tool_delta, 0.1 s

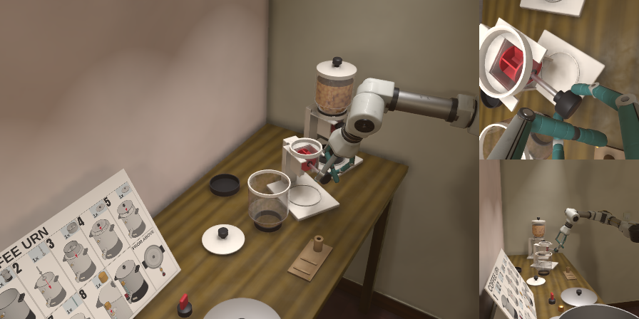R 233 824 1154, -23 88 42, 42 48 -77, 58, tips 0 53 155, 23 12 204, -23 12 205. Base. Camera 986, -1 56 83, 100 1 0

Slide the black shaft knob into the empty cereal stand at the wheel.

R500499500500500500485t500500500i487497497m513496498 B500500500
